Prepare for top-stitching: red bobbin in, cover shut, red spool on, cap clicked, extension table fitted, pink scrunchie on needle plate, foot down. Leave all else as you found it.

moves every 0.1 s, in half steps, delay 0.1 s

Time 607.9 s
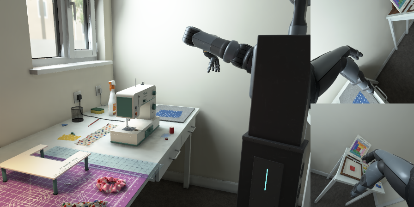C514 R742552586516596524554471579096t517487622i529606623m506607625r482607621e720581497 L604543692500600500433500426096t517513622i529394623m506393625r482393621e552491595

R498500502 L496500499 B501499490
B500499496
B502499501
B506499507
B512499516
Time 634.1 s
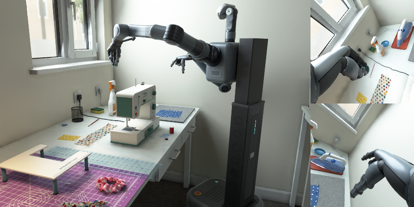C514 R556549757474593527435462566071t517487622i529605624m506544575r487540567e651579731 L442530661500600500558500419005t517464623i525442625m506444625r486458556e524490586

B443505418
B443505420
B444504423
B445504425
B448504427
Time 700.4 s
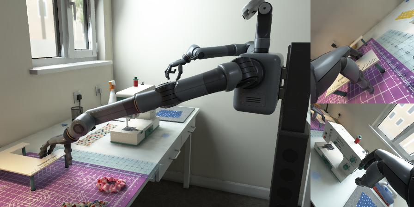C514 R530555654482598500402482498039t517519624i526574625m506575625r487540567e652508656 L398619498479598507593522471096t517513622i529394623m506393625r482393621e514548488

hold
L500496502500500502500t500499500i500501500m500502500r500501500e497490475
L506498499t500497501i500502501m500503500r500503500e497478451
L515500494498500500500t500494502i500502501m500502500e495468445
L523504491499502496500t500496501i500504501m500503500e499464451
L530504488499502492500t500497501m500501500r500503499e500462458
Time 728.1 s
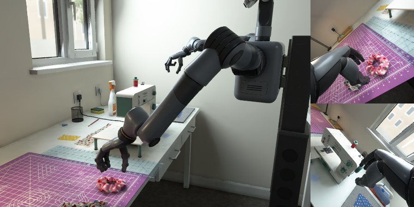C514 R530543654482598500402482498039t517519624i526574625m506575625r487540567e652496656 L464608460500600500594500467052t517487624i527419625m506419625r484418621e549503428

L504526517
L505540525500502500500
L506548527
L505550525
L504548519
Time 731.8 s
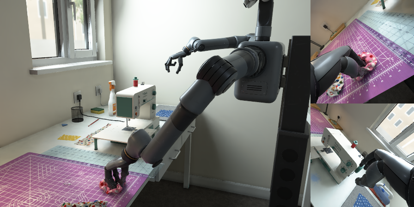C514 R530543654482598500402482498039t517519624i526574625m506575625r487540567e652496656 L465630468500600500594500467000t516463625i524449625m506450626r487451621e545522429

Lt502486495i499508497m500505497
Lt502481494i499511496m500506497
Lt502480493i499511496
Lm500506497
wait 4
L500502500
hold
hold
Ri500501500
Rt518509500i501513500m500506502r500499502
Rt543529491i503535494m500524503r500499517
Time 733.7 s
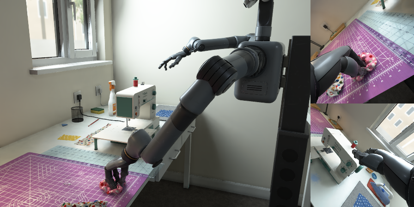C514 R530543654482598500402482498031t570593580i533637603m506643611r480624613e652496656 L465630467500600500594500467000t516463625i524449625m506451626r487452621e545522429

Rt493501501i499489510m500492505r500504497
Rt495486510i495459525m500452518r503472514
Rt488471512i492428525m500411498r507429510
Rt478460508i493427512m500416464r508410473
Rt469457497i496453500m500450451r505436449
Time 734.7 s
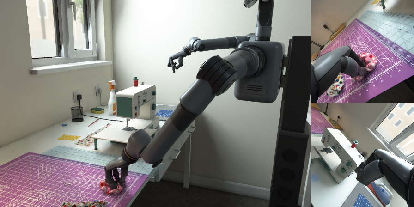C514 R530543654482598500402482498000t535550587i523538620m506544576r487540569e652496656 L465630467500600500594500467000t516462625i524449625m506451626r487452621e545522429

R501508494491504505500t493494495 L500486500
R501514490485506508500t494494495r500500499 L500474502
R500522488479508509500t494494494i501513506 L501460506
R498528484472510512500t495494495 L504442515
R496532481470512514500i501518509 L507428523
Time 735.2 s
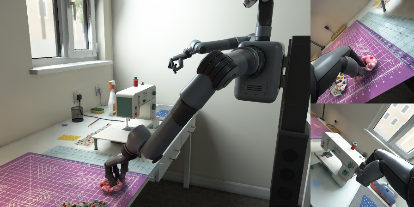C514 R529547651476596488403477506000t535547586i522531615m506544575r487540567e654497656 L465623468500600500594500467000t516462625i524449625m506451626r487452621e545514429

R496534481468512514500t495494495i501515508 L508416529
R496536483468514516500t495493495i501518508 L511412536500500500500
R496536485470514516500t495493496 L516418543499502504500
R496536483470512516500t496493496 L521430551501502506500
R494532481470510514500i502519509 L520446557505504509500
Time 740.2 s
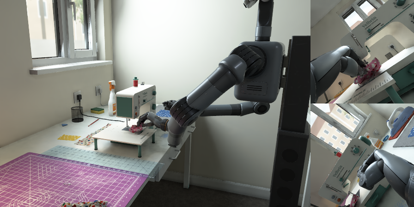C514 R516592628415489448448500586000t528542581i523546623m506544575r487540567e653586607 L480609580423554533550584478000t515462625i524450625m506451626r487453621e530563480

L489516505497500492500
L489512505497500494500
L491508505
L494506503498500498500
hold
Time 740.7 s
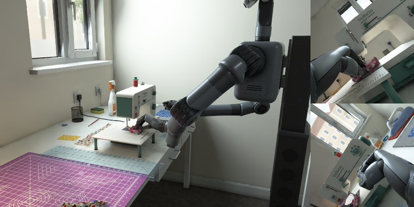C514 R516592628415489448448500586000t528542581i523546623m506544575r487540567e653585607 L477613581426559532554581477000t515462625i524450625m506451626r487453621e530564481

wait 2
Lt503482494i499509496m500505497r500499500
Lt502490496i500503498m500500498r500495500
Lt502498498i500495500m500494499r499492500
Lt501501498i501492500m500492499r499492500
Lt502500499i501490500m500493500
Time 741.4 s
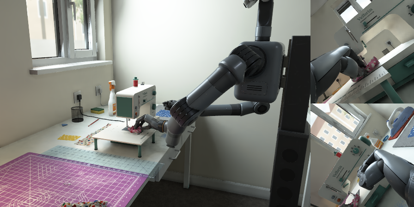C514 R516592628415489448448500586000t528542581i523546623m506544575r487540567e653585607 L477613581426559532554581476000t516462624i524448626m506446624r487445621e530564481

Li501492499r500497500
Li500497500
Li500501500
L500498498t500502500i500499500m500498500r500498500
L502498498i500499500r500498500
L502498498t500504500i500497500m500497500r500496500
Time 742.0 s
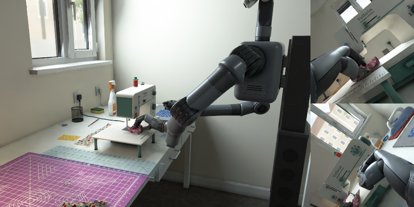C514 R516592628415489448448500586000t528542581i523546623m506544575r487540567e653585607 L477612580426559532554581476006t517464623i525441625m506441624r486442621e530563481

L504496501
Lt500505500i500496500m500496500r500496500
L502498498t500503500
L502496498t500504500i500496500m500496500r500496500
L504494499t500503500
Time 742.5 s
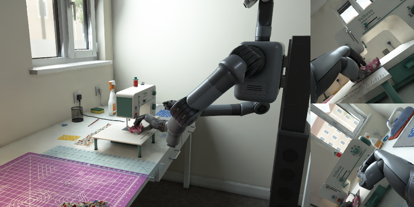C514 R516592628415489448448500586000t528542581i523546624m506544575r487540567e653585607 L478612580426559532554581476016t517469623i525437625m506437624r486437621e530563480

L506490497t500504500i500496500m500496500r500496500
L509484495
L511480493t500504500i500496500m500497500r500496500e493490489
L515478492i500498500m500498500e494488487
L522476485i500498500m500498500
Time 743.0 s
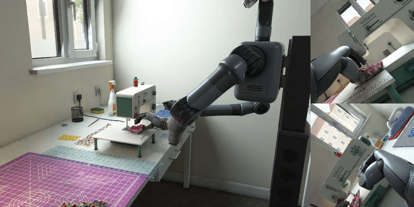C514 R516592628415489448448500586000t528542581i523547624m506544575r487540567e653585607 L480608579426559532554581476026t517475623i525431625m506432624r485431621e529562478

L528474473500500498500
L526474459497502495500t500501500
R498498498 L520476440495504491500
L510476423492506485500
L504480412491508481500e498428409
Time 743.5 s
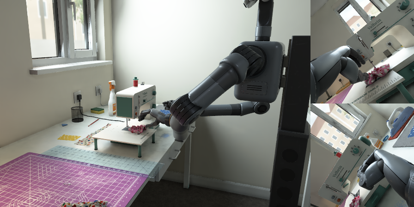C514 R516592628415489448448500585000t528542581i523547624m506544575r487540567e653585607 L487602569430564532558577473030t517476623i526430625m506430624r485430621e529554462

R502498498 L498480407489508480500e502412409
R506494501 L498480407487510480500e512404415
R514482502 L498480407487510478500
R524464501 L498480407489508478500
R535444495 L498480409489508480500
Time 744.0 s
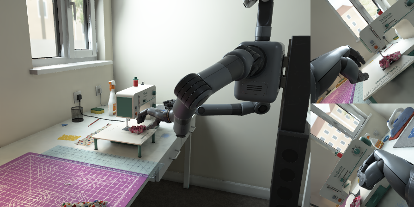C514 R518589628415489448448500585000t528542581i523547624m506544575r487540567e656585606 L488596543447579530568561460030t517476623i526430625m506430624r485430621e534528439

R545430482 L499482415489508480500
R542434461 L500486429490508483500
R528450439 L499490449493506489500
R504476428 L498496471497502494500
R476504424500498500500
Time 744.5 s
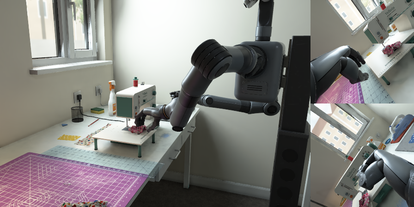C514 R527573618415489449448500586000t528542581i523547624m506544575r487540567e664586592 L489592525460588526573547451030t517476623i526430625m506430624r485430621e542509431

R453526433 L496500499
R434544449 L498500502
R422552465 L500500500
R416556481
R416554495
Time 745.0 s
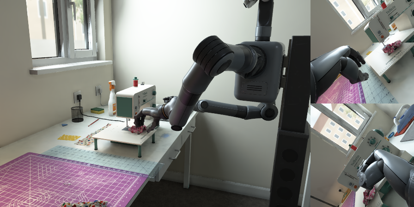C514 R512583604415489448448500585000t528542581i523547624m506544575r487540567e647589584 L488592524461588526574547451030t517476623i526430625m506430624r485430621e542509431

R421550503
R436540508
R456528508 L500500502
R477516507
hold
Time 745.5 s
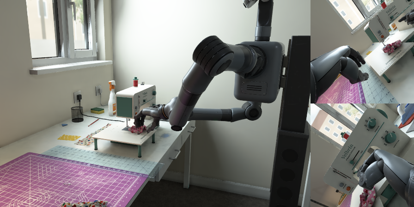C514 R494594604415489448447500585000t528542581i523547624m506544575r487540567e632589588 L488593524461588526574547451030t517476623i526430625m506430624r485430621e542509431

R500500502
hold
R500500500
hold
hold
R496498499
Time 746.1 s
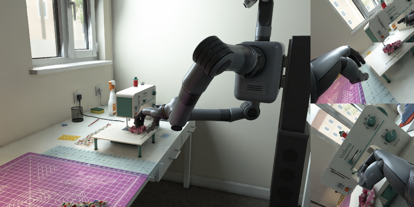C514 R494594605415489448448500585000t528542581i523547624m506544575r487540567e632589588 L488592524461588526574547451030t517476623i526430625m506430624r485430621e542509431

R488498500
R478498499
R472498500
R466498497 L500500498
R462496497
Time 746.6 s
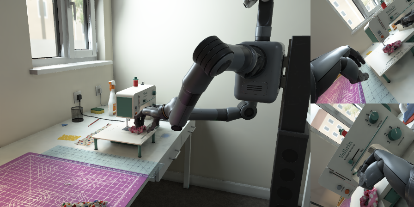C514 R488594604415489448448500585000t528542581i523547624m506544575r487540567e626588588 L488592524461588526574547451030t517476623i526430625m506430624r485430621e542509431

R460496499
R462496499
R466498499 L500500502
R470498498e473492504
R476498497e479492505
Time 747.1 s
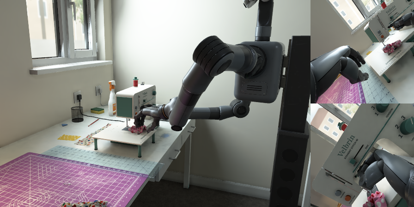C514 R478593604415489448448500585000t528542581i523547624m506544575r487540567e616586589 L488593524461588526574547451030t517476623i526430625m506430624r485430621e542509431

R482498496e484494502
R488500496e490496501
R492500497e494498501
Ri500501500e498498500
hold
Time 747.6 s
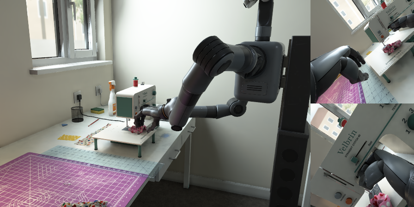C514 R475593603415489448448500585000t528542581i523547624m506544575r487540567e614585590 L488592524461588526574547451030t517476623i526430625m506430624r485430621e542509431

hold
Ri500503501
hold
R498500500
R496500497i500501500
R495498495
R495498493
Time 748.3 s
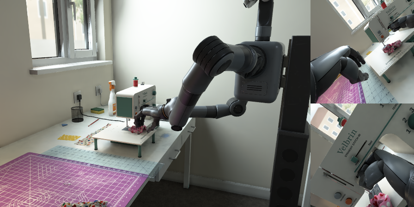C514 R474593602415490448448500585000t528542581i523547624m506544575r487540567e613585590 L488592524461588526574547451030t517476623i526430625m506430624r485430621e542509431

R495500491i500503501e496498499
R493502491e496498501
R493504491e495498505 L500500498
R495508491i500501500e497498506
R497512494t499501499e499498508 L498500498
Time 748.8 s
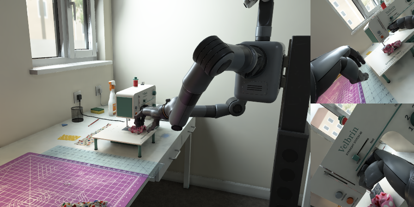C514 R473593601415489448448500585000t528542581i524548624m506544575r487540567e612584591 L489592524461588526574547451030t517476623i526430625m506430624r485430621e542509431

R498514498e500500512
R500512502e500500514
R502510502e500500512
R502510502i500503501e501498510 L500500502
R502510502e501498508 L500500502
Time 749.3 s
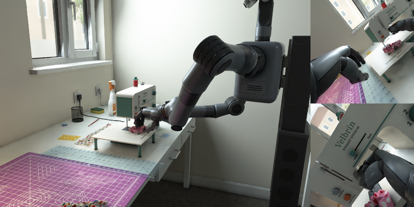C514 R473596601415489448448500585000t527542581i523547624m506544575r487540567e612584594 L488592524461588526574547451030t517476623i526430625m506430624r485430621e542509431

R502510500e499498506
R500508500i500502501e499500504
Re500500502
Ri500501500
Rt498501499
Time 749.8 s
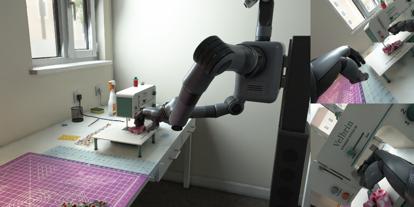C514 R473597601415489448448500585000t527543581i524548624m506544575r487540567e612584595 L489592524461588526574547451030t517476623i526430625m506430624r485430621e542509431

Ri500499500
Rt498501499
Ri500498500e502500512
Rt499500500i500499500e503498525
Ri500501500e502496533 L498500500
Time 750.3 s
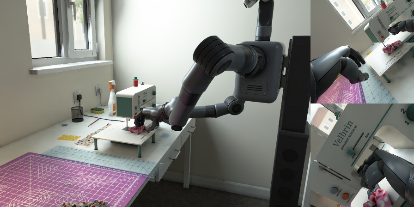C514 R473597600415489448448500585000t524544581i523547624m506544575r487540567e612584597 L488592524461588526574547451030t517476623i526430625m506430624r485430621e542509431

Re501492536
Ri500501500e498490542
R498502500i500503501e496486548
Ri500504502e493482554
R500502502e491480549
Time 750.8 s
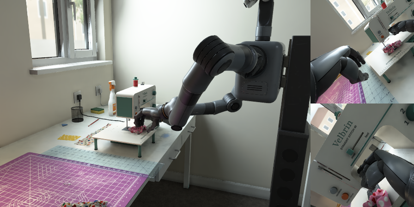C514 R473597600415489448448500585000t524544581i523546623m506544575r487540567e611580609 L488592524461588526574547451030t517476623i526430625m506430624r485430621e542509431

R503502505i500503501e498488532
R509500509i500501500
R516498514i500499500
R526496516
R536494515500502498500
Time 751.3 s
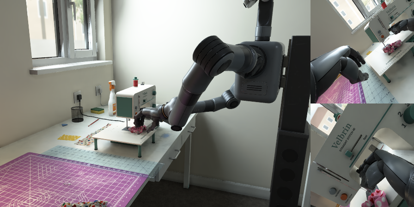C514 R476597603415490448448500585000t524544581i523547624m506544575r487540567e615580614 L488592524461588526574547451030t517476623i526430625m506430624r485430621e542509431

R548494517499506494500 L502500500
R561492512495510491500i500501500e565506525
R569490511493512489500i500501500
R574492508494512487500
R576496508494512487500
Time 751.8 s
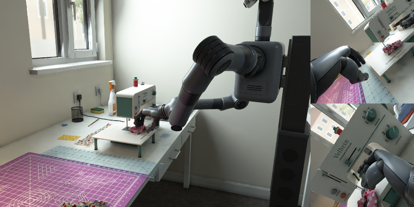C514 R491596607411495456455507589000t524544581i524547624m506544575r487540567e632580622 L488592524461588526574547451030t517476623i526430625m506430624r485430621e542509431

R572498506494510487500
R560496504495510489500i500499500
R542496504497506492500
R524498503499504496500
R510500501498502498500
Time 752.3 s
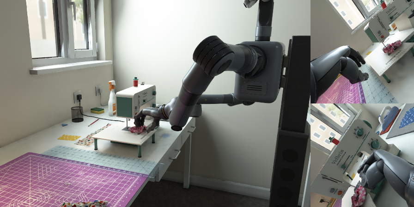C514 R507595608407503463464515592000t524544581i523547624m506544575r487540567e643577628 L488592524461588526574547451030t517476623i526430625m506430624r485430621e542509431

hold
hold
hold
R502500502
hold
hold
